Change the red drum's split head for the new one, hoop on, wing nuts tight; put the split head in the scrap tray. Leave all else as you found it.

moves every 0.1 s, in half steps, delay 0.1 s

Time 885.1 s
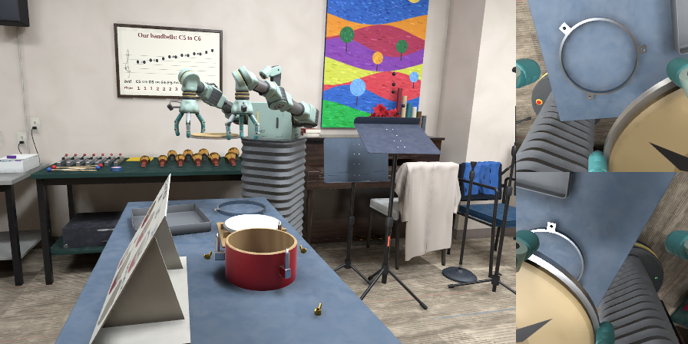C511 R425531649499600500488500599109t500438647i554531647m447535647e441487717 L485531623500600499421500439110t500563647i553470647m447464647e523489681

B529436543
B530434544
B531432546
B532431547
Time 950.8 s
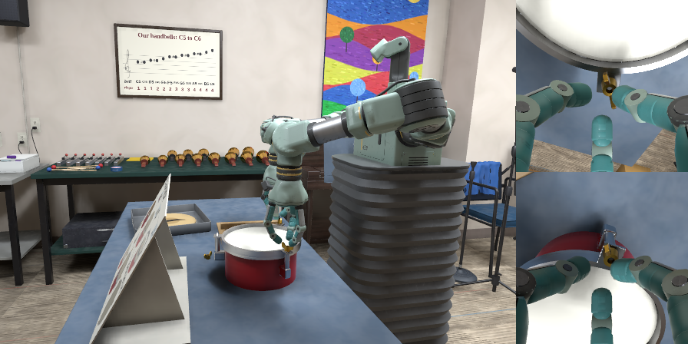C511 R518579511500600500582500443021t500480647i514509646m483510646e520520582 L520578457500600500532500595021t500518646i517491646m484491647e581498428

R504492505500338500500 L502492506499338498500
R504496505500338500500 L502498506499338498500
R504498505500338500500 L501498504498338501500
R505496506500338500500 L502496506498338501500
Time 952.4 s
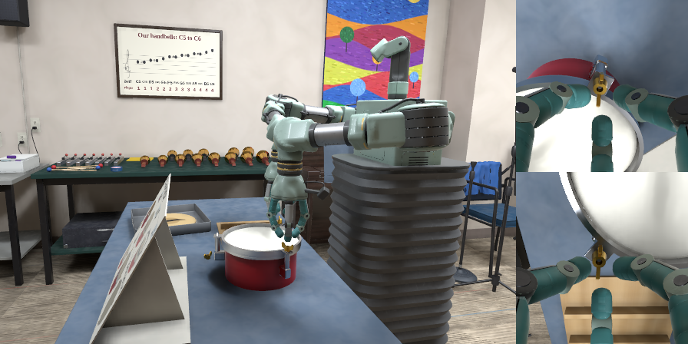C511 R519577512500600500403500523022t500481647i516509647m483510646e520501581 L521577459501600500505500400021t500519646i516491646m484491647e582509426

R505496503500338500500 L502498506500338500500
R504498505500346500500 L502496506500346500500
R503498503500388500500 L501496504500388500500
R501498504500436500500 L503496503500434500500
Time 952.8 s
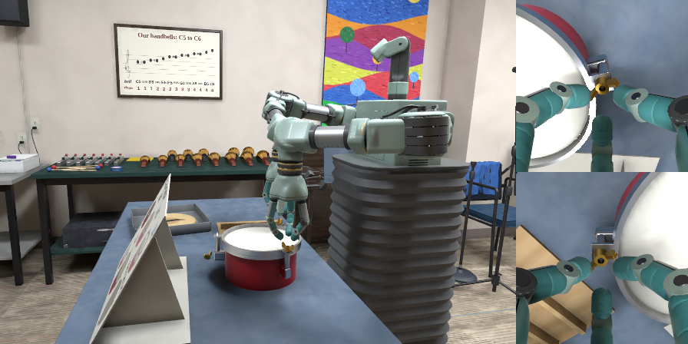C511 R520577512500600500420500440022t500481647i516509647m483510646e521498580 L521577459500600500580500440021t500519646i516491646m484491647e583512426

hold
hold
hold
hold
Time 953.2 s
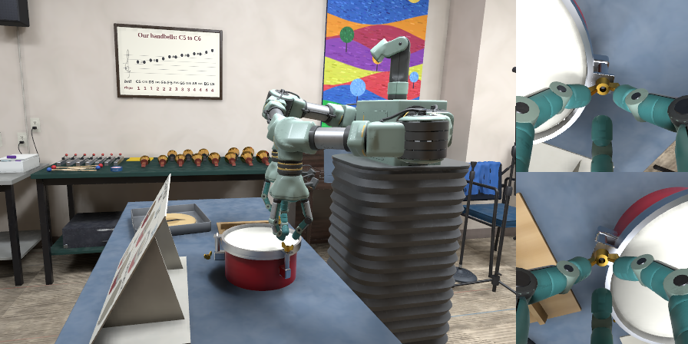C511 R520577512500600500440500420022t500481647i516509647m483510646e521497580 L521577459500600500594500465021t500519646i516491646m484491647e583514426

R508506509500494500500 L499508511498498501500
R513516515500488500500 L497518518498494501500
R514526517 L497528518
R509530513500496500500 L501532513500500500500
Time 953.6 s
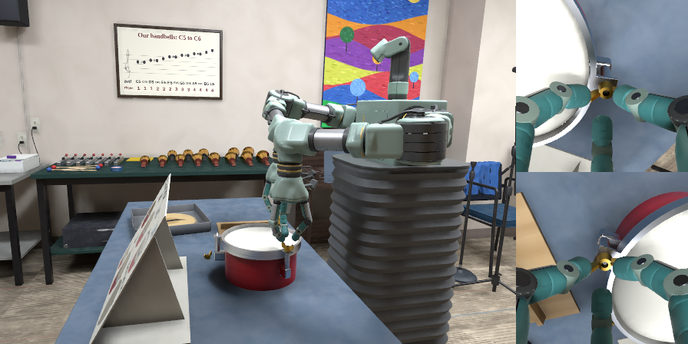C511 R521578513500600500443500418022t500481647i516509647m483510646e521498580 L521578461500600500594500467021t500519646i516491646m484491647e582514426

R505528506498514501500 L502526506500514500500
R504522502498534501500 L505520503500536500500
R506512498500572500500 L507512502500576500500e500492500
R509504495500608500500e499526493 L511504501500616500500e502480496
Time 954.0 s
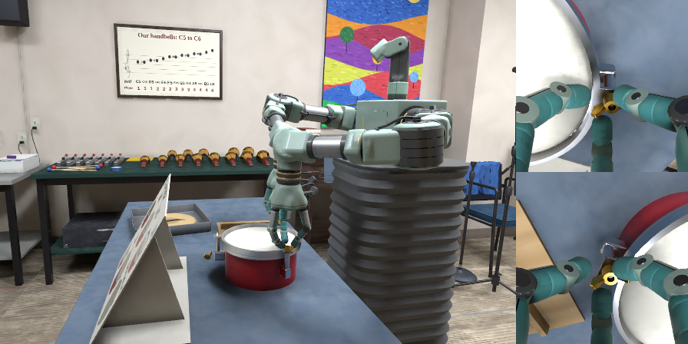C511 R521583514500600500436500423022t500481647i516509647m483510646e520500581 L521583462500600500591500458021t500519646i516491646m484491647e581517427

R508498493500634500500 L513498499500644500500e503474497
R506498492500646500500 L513498497498656501500e502476496
R503498492500650500500m501499500 L510496494500660500500e502478499
R502498490500652500500e502520493 L509496492500662500500e502476499
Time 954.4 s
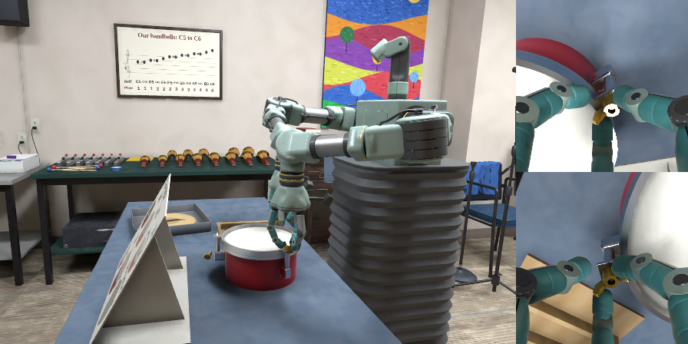C511 R522583513500600500402500483022t500481647i517508647m483511647e520504580 L523584461500600500537500407022t500519646i516491646m483491647e582514426

R499498490500652500500i500502500m501498500e502524493 L508496491500664500500
R496498493500652500500e500532494 L505498490500664500500
R495498494500652500500e500532494 L502496490498664501500t500501501e497486503
R493498495500652500500i500503500m501497499 L499496490500664500500e495476504
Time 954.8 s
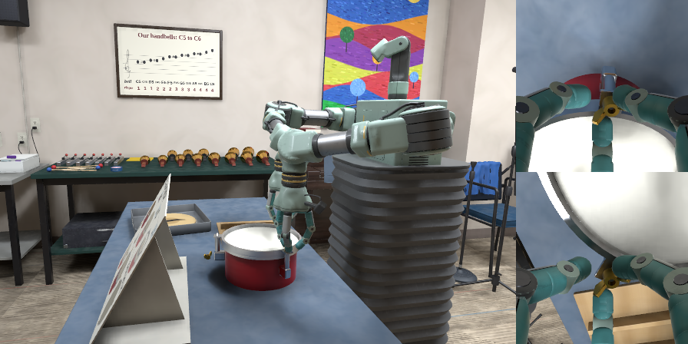C511 R522583511500600500420500561022t500481647i517509647m483511647e520507579 L524584459500600500452500412022t500519646i516491646m483491647e583510425

R492498497498652501500 L495498491498664501500m501500499
R490498498498650501500i499503500m501497499 L493496492499664498500
R490496501498650501500 L490496495497664500500
R490498504500652500500m501497499 L490496498500664500500
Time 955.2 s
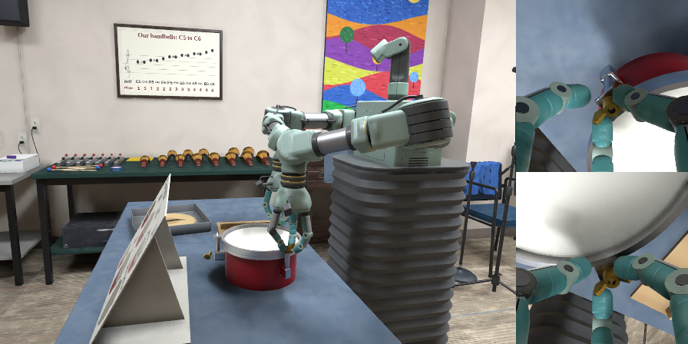C511 R520583510500600500490500600022t500481647i517510647m483510647e520512579 L523584457500600500402500482022t500519647i516491646m483490647e583506426

R490496506500652500500 L490496501500664500500m502500500
R492498509500652500500i499501500 L489496502500664500500
R494496511500652500500e499538508 L490496506500664500500
R495498512500652500500e499540511 L491496508500664500500t500501500
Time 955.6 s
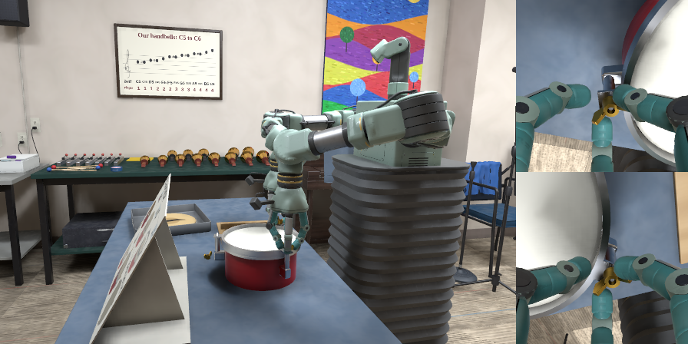C511 R518583510500600500566500575022t500481647i517510647m483510647e520515580 L521584457500600500424500565022t500519647i516491646m483490647e581503427

R498498513500652500500 L492496509500664500500
R499498514500652500500 L495498512500664500500
R502496514500652500500m502498500 L496496514498664501500m503501499
R505498515500652500500i498501500 L499496514498664501500
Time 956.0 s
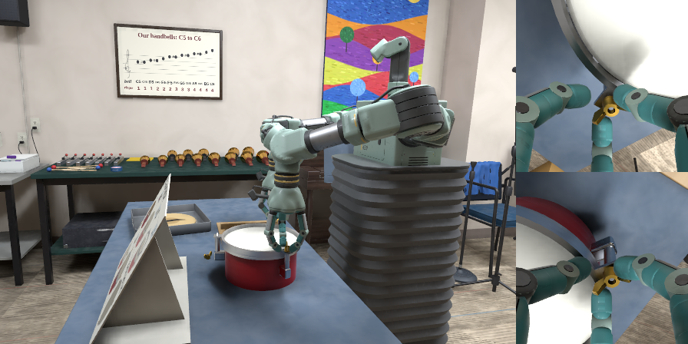C511 R517583512500600500600500502022t500481647i517510647m483509646e520521582 L519584458500600500503500600022t500519647i516491646m483490647e579501429

R506498513500652500500 L502498514500664500500
R509498513500652500500 L503498513499658498500e485480513
R511498509500652500500 L505496512499634498500
R512498508500646500500i498501499m501498499 L504496510500594500500
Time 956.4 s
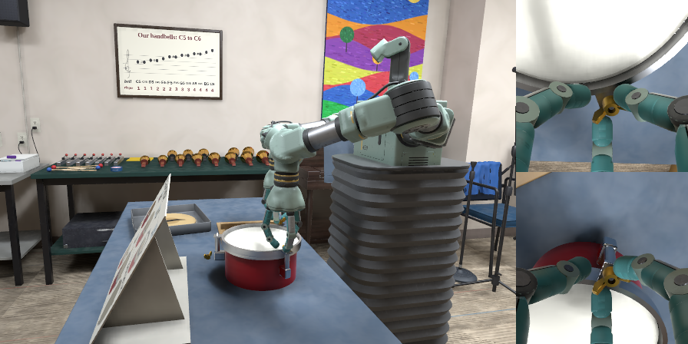C511 R518583514500600500569500428022t500481647i517510647m484509647e520527584 L519584460500600500578500562022t500520647i516491646m483491647e578498430

R511498506500624500500 L504496507500522500500
R510498505500590500500m501499499 L504492505500454500500
R507496505500522500500 L503482503500396500500
R505492503500452500500 L503468503500364500500m503500499
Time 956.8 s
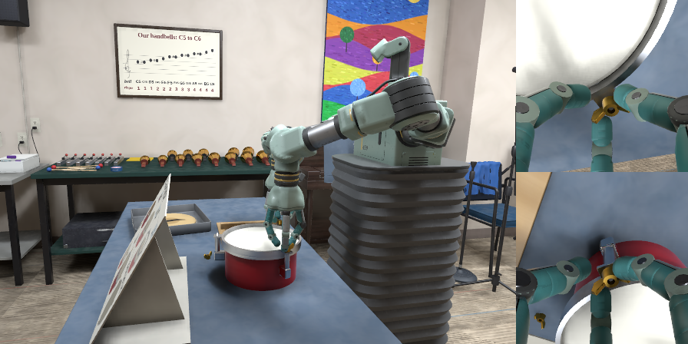C511 R520584514500600500513500401021t500481647i516509646m483509647e521532584 L519583461500600500585500552022t500520647i516491646m484490647e577497431

R503480503500394500500 L503462503500348500500t500499500m502500499
R503470503500362500500i500501500m502500499 L504460502498342501500m499500500
R501462502500348500500i501499501m501501500 L504472502498340501500
R501462502500342500500m500501500 L503482500500338500500
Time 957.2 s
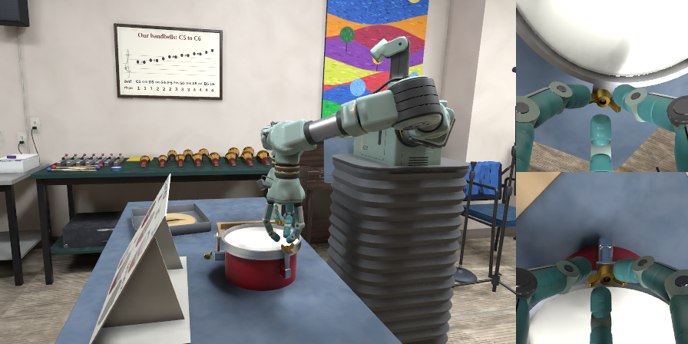C511 R520581515500600500561500420020t500481647i515511646m484508646e520527585 L519578461500600500521500598021t500519647i516491646m485491646e579497430

R500472500500340500500 L503492500500338500500
R500484500500340500500 L503496500501338502500
R503492500500340500500m499500500 L506498500500338500500e500516497
R503496500500338500500 L506498500500338500500
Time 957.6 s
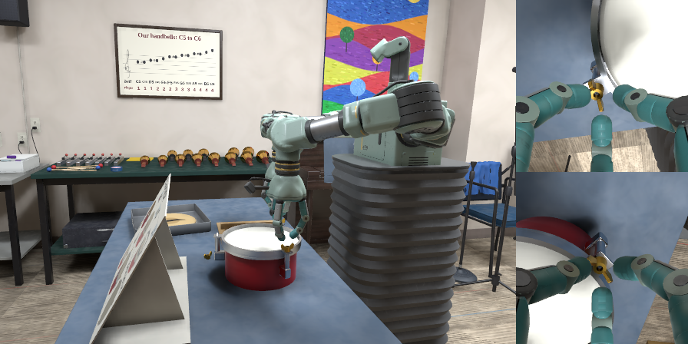C511 R520577514500600500600500495021t500481647i516510647m484509646e519517584 L520577461500600500438500578021t500519647i516491646m484491646e580499429

R503496500500338500500 L504496502500338500500
R503496500500338500500 L504496502498338501500
R503496500500338500500 L504496502498338501500
R503496500500338500500 L504498502500338500500
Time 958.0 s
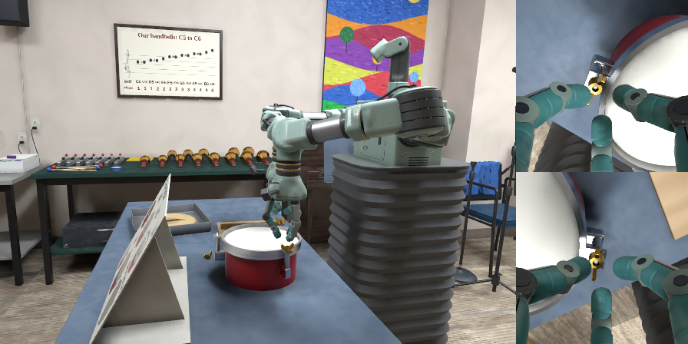C511 R520577514500600500568500574021t500481647i516510647m484509646e519510584 L520577460500600500400500502021t500519647i516491646m484491646e581501428

R500498500499338498500e503482495 L504498502500338500500
R500498500499340498500 L503498500500338500500
R500498500500340500500 L504496499500338500500e497518500
R503496500498338501500 L503496500500338500500
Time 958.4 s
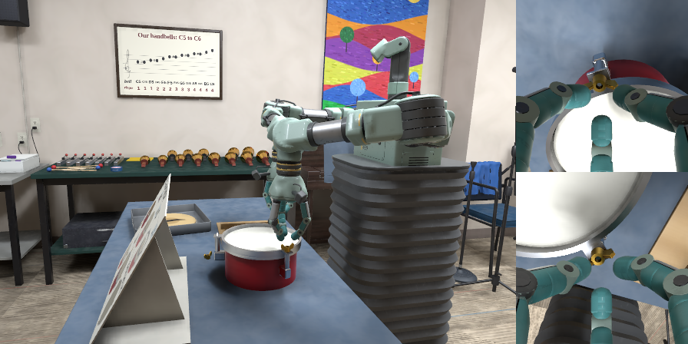C511 R520577513500600500487500599021t500481647i516510647m484509646e519506583 L520577460500600500435500424021t500519647i516491646m484491646e581505427

R503496500498338501500 L506496500500338500500
R503496500500338500500 L504498502498338501500
R503498500500338500500 L506498500500338500500
R503498500500338500500 L503498500498338501500
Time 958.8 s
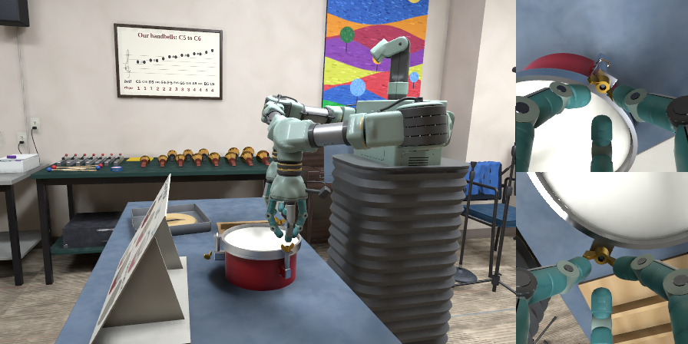C511 R520577513500600500415500553021t500481647i516510647m484509646e520502582 L521577460500600500517500401021t500519647i516491646m484491646e582508426

R500498500500338500500 L503496500500338500500e500522500
R502496499500338500500 L504496502500346500500
R501498502500338500500 L504496502501388502500
R503496500500346500500 L504498502500434500500
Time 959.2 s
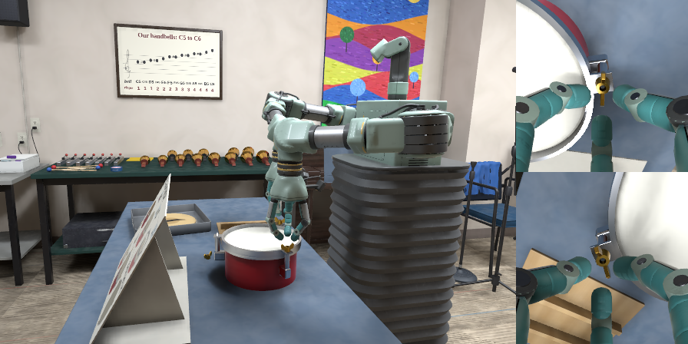C511 R520577512500600500405500468021t500481647i516510647m484509646e521499581 L521577459500600500586500448021t500519647i516491646m484491646e582511426

R501498502500388500500
R501498502500434500500
hold
hold
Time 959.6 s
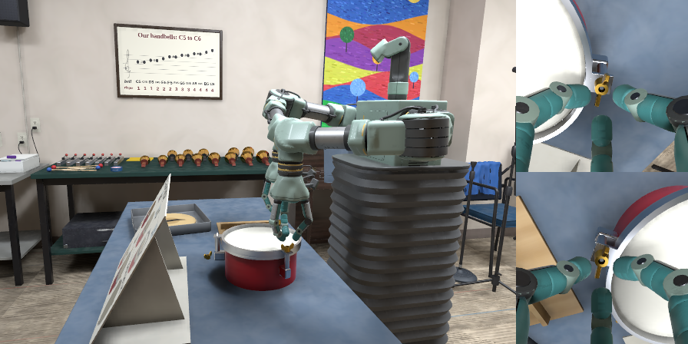C511 R520577512500600500439500421021t500481647i516510647m484509646e522497580 L521577459500600500594500466021t500519647i516491646m484491646e583512426

R503496503
hold
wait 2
R506506495 L510506499
R508518488 L517514498501502502500
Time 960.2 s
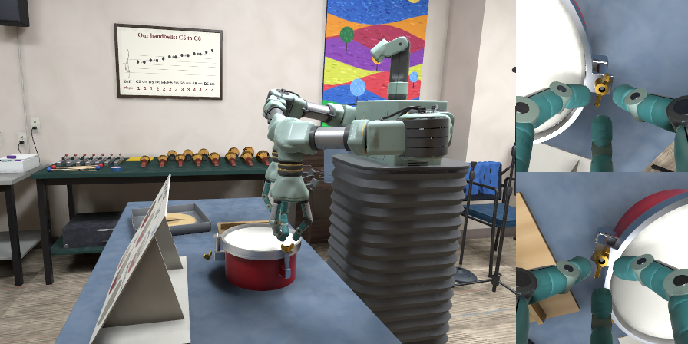C511 R520577512500600500441500420021t500481647i516510647m484509646e522497580 L521577459500600500594500466021t500519647i516491646m484491646e583512426

R509528486 L519524497
R506532492498504501500 L511528498501504502500
R503528497498516501500 L506526500498516501500
R498520501498536501500 L501520502498536501500
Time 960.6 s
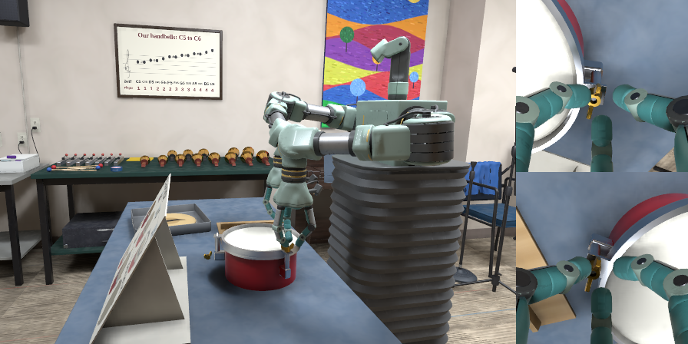C511 R521581510500600500440500420021t500481647i516510647m484509646e522499577 L523581458500600500593501464021t500519647i516491646m484491646e585514425

R497512503500572500500e497528500 L497512500498574501500
R493504504500608500500 L496504495500612500500
R491500502500632500500 L493500495500638500500
R491498505500644500500 L492498497499650498500
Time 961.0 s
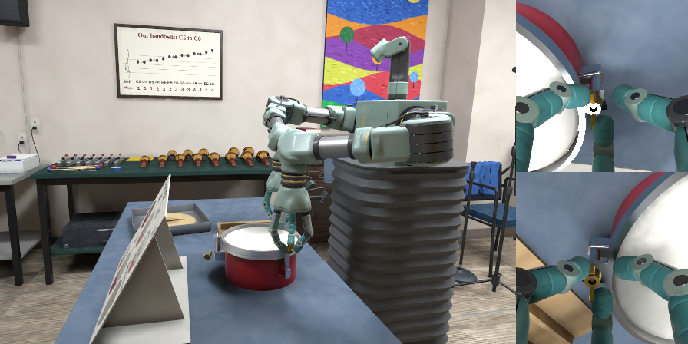C511 R520584510500600500413500450022t500481647i516510647m484510646e522503577 L523584458499600500571501430021t500519647i517490646m484492646e585515425

R491498508499648498500 L490498498497654500500m500497501e482474510
R492498509497650500500 L489498499498656501500
R494498511498650501500m499499501 L489496502498658501500
R495498512500650500500 L490496506500658500500i499501500m500496501
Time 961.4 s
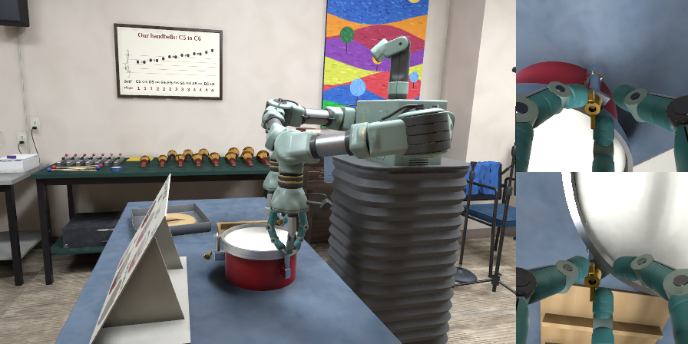C511 R518584511500600500404500527022t500480647i516510647m484510646e521505579 L521584457500600500496500400022t500519647i517490647m484492646e583511426

R498498513500650500500 L491496508498658501500
R499498514500650500500e493530514 L492496509498658501500
R502498514500650500500 L495498512498656501500i498502500
R505498515500650500500m499498500 L496498514497656500500
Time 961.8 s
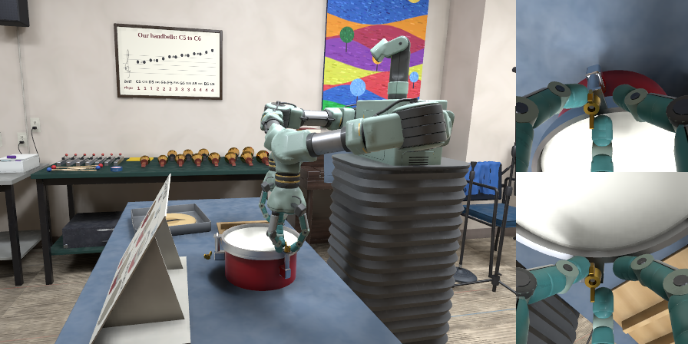C511 R517584512500600500453500589022t500480647i516510647m484510647e520508581 L519584458499600500422500438022t500519647i517489647m484491647e581508427

R506498513500652500500 L499498514499656498500m500497500
R510498512500652500500t500501499 L502498514499658498500i498503499
R512498511500652500500m498498499 L505496515500658500500
R512498508500650500500 L506496513500658500500m500498500
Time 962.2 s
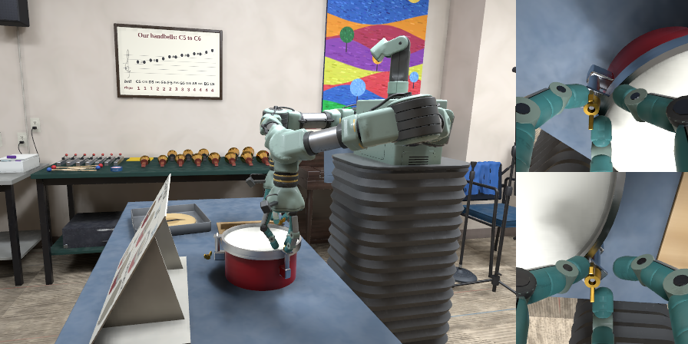C511 R518584514500600500533500594022t500480647i516510647m484510647e519513583 L519584460500600500402500517022t500519647i516490647m483490647e579505428

R512498505500650500500m498497500 L509496513500658500500e491480508
R514496504500650500500 L510496512500656500500i499503499m500499500e495476507
R514496501498650501500t500502500 L512496508498656501500
R514496498498650501500 L514496507498656501500
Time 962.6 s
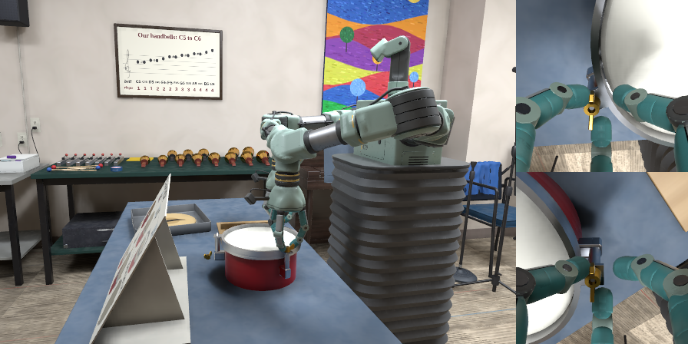C511 R520584515500600500591500541022t500481646i516510647m484510647e519517585 L520584461500600500448500586022t500519647i516490647m483490647e578502429

R512496495500650500500e508546493 L514496504500658500500
R510496494499646498500 L514498501500652500500m501499500
R509498495499624498500 L511496501500630500500
R506498495500602500500t500502499 L510496499500604500500
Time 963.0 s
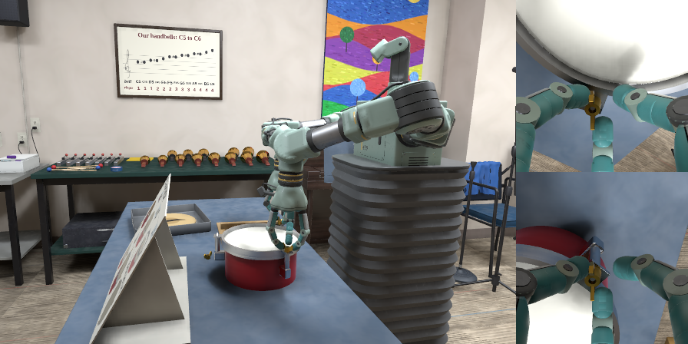C511 R522584514500600500593500463022t500480647i516510647m484510647e519524584 L522584462500600500529500596022t500519647i516490647m482491647e579499429

R505498496500592500500m497497500 L507496499500594500500i499504498m502498499
R505498496500594500500 L509496498500594500500m503497499
R502498496500594500500 L506496498498594501500
R502498496500588500500t500504498m495496500 L506496498498586501500m503495500
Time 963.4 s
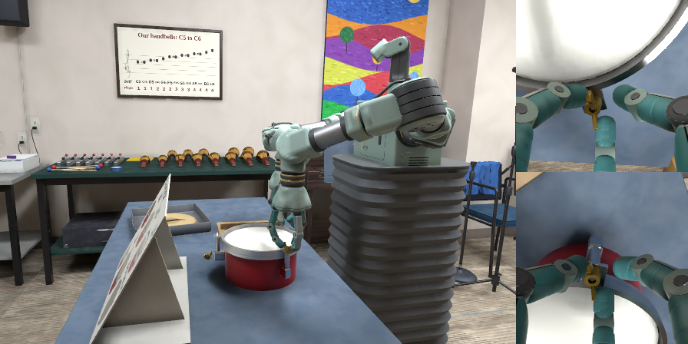C511 R522584512500600500561500421023t500479647i516510647m485511646e520528583 L523584461500600500574500568023t500519647i517488647m482493646e580498429

R503498497500572500500t500505498e505506493 L504496499498572501500i498507498m504494500
R502496499500554500500 L504496499499554498500
R501496502500534500500t500506498m493494501 L504496502499534498500i497510498m504492501
Rt500507498m492494501 L503496503
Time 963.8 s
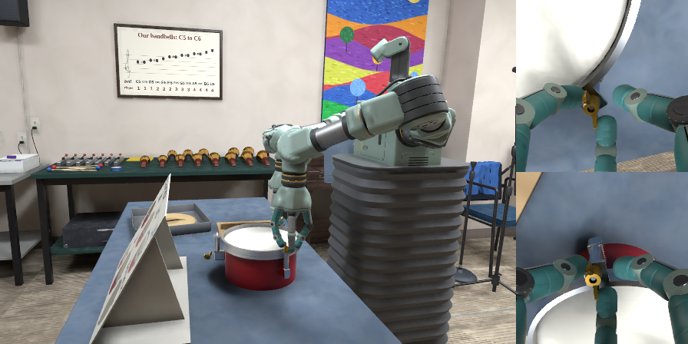C511 R522584511500600500528500404023t500479647i516510647m487512646e521530582 L523584460499600500593501536024t500519647i518486647m482494646e581496429

Rm491493501 Li496512497m504491501
L501498504500504500500i496513497m504490500
Rt500508497m490493501 Li496514496
Rm489492502 Li495515496m505489500
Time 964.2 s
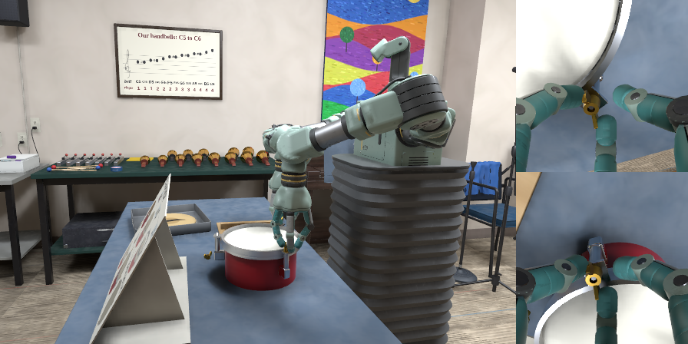C511 R522584511500600500524500403023t500479647i516510647m487513646e521530582 L523584460500600500595500531024t500519647i518486647m482494647e580496429

Rt500508497 Lm505489500
Rt500509497m488491502 Li495516496m505488500
Rm488490501 Li495516495m506487499
Li495516495
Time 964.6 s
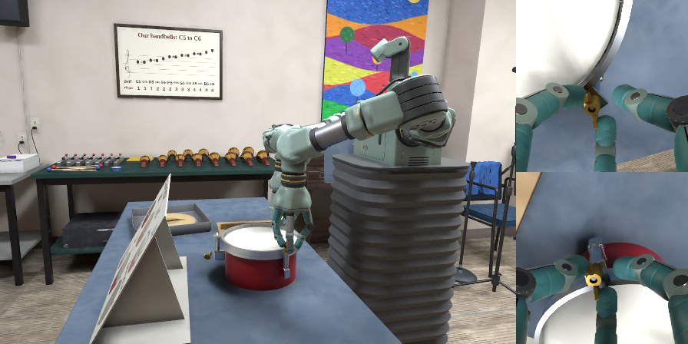C511 R522584512500600500524500403023t500480647i516510647m486513647e521530582 L523584460499600500595501531023t500519647i517487647m482493647e580496429

Rt500509496m487489501 Li495516495m507487499
Li495517495
Rm487488501 Li495517494m507487500
Rt500510496m486488500 Li494517494m507487500
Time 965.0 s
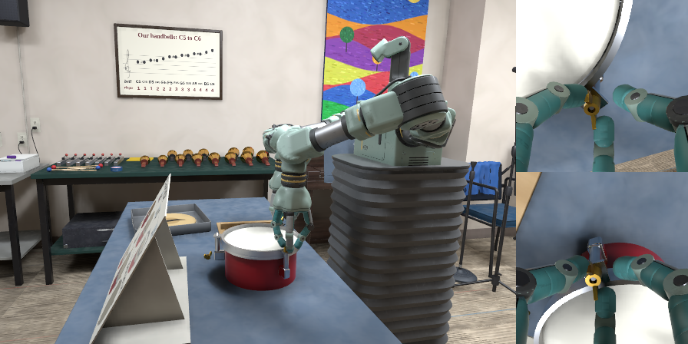C511 R522584511500600500524500403023t500480647i516510647m485512647e521530582 L523584460499600500595500531023t500519647i518489647m483492646e580496429

Rm486487500 L504496505
R501498504498484501500 L502496506500484500500m507486499
R501498507498444501500 L501496507500444500500i494517494
R499496511498402501500t500510495m487487500 L499496511500402500500i493517493
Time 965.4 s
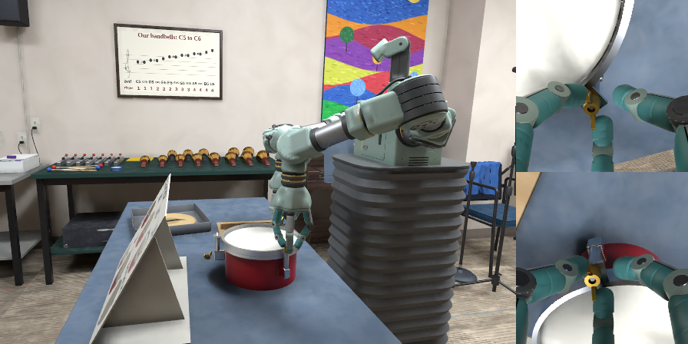C511 R522584511500600500528500404023t500480647i516510647m484510647e521530582 L523584460499600500594501535023t500519647i518489647m483490647e580496429

R498496513500374500500 L495496512500374500500
R495490512500372500500m490491500 L494490511500372500500e487508506
R495478510500390500500m491491500 L494478508500390500500m505491499e494494505
R494466505498420501500t500505498m495496500 L496466501500422500500i495509496e500486503
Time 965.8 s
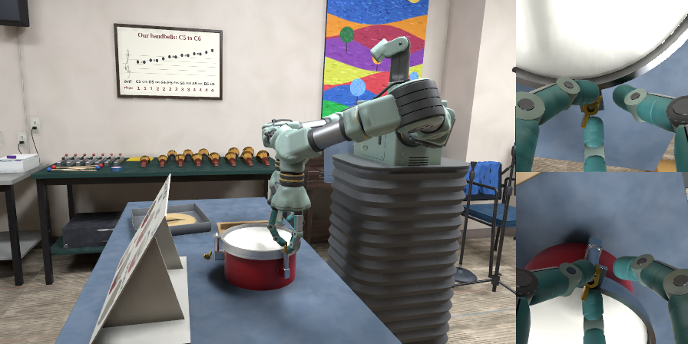C511 R522583513500600500579500439023t500486644i516510647m475503647e520525583 L522583462500600500554500584022t500519647i516500644m487482647e580498429

R490460498500454500500t500501500m500498499 L496458490500454500500i496505497m504497499
R489462494500478500500t500494503m506503499 L497460487i500496502m502501499
R492474494t500492504m510508500 L498474489i504489505m498507500
Rm509508500 Li505487505m496509501
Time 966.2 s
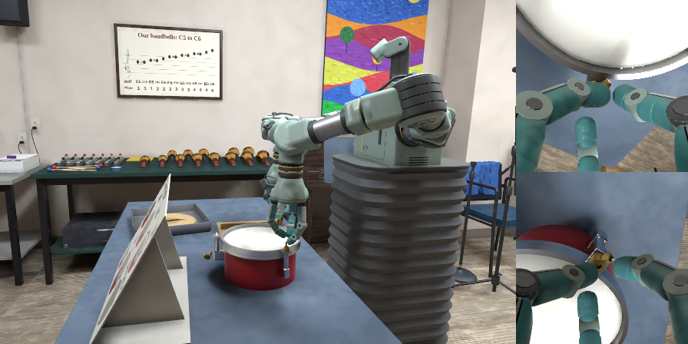C511 R520578513500600500593500462023t500486644i516510647m475501647e519518583 L521578460500600500530500595021t500519647i512504642m490478646e580496429

Rm507507500 Li503489503m496508501
Lm496507501
Lm497505500
hold
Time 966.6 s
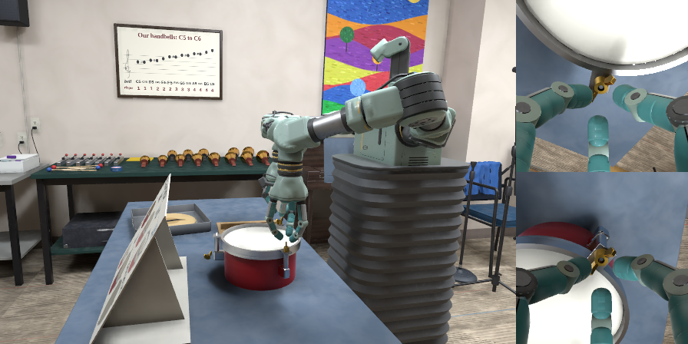C511 R520577512500600500593500463022t500482647i516510647m483510647e519517583 L521577459500600500529500596021t500519647i516491646m485489647e581495429

R493494517500490500500t500496500i503501500m498501500 L499486508500492500500
R473488542500472500500 L490462519500472500500
R449478576500448500500t500497500 L479432534500448500500
R429470607500424500500 L471406546500424500500
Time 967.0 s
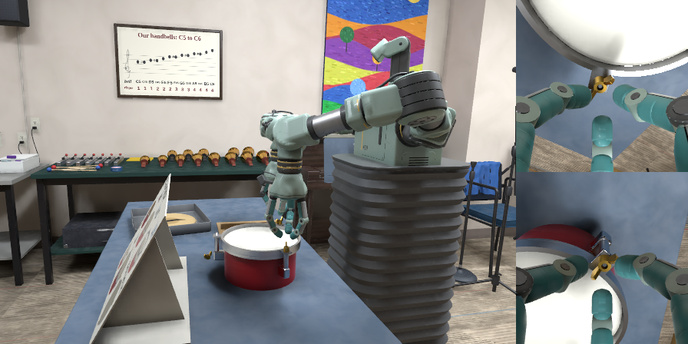C511 R518576515500600500595500470027t500478647i518510647m482511647e519516585 L520575460500600500522500597021t500519647i516491646m484491647e580494429

R413464629498410501500 L468390554500410500500
R405462638500402500500 L466382556500404500500
R402462641500402500500 L469380553500402500500
R400462638500402500500 L475382551500404500500
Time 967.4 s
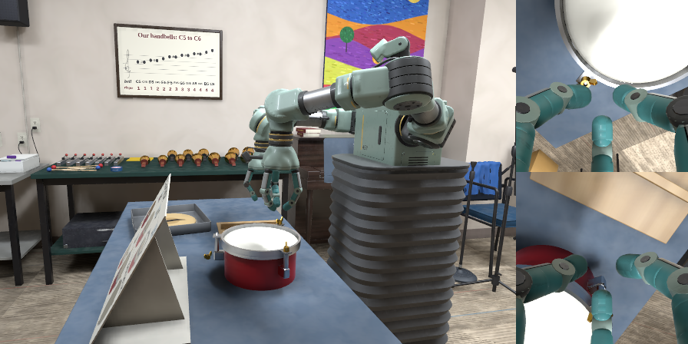C511 R504571535500600500599500517028t500478647i519511647m481511647e515509602 L515558468500600500475500597021t500519647i516491646m483491647e577487434

R398462636500404500500 L481384548500404500500
R396462636500404500500 L483386547500406500500
R396462636501406502500 L487388546500408500500
R393464636501408502500 L490392543500410500500
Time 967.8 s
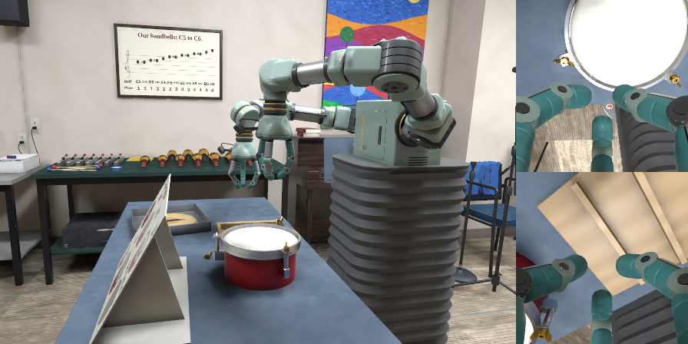C511 R488566556500600500577500564028t500478647i519511647m481511647e515501620 L511540476500600500430500572021t500519647i516491646m483491647e574478440

R398466626500416503500 L496400541500418500500
R410472607500428500500 L499414533500430500500
R435478581500446500500 L503436524500446500500
R461484547501466502500 L502460514
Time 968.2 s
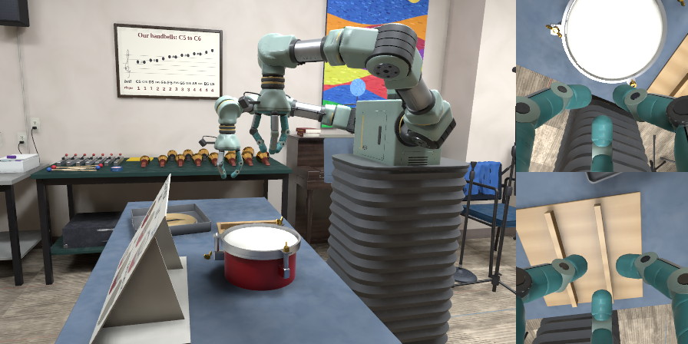C511 R473561576500600499542501591028t500478647i519511647m481511647e517496630 L510525482500600500406500535021t500519647i516491646m483491647e572470446

R483492523
hold
hold
hold
